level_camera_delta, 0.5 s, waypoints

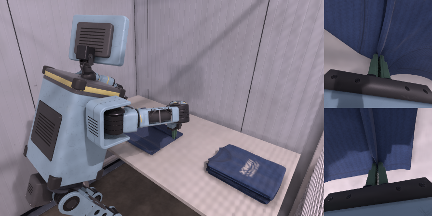R 104 746 1186, 0 100 -1, 66 0 76, 4. L -361 746 1599, 0 100 0, -67 1 -75, 4. Base. Camera 1560, 1 41 91, 100 -2 0

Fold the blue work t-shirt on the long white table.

R493454489500500500502 L489455491499500501496 B500500500
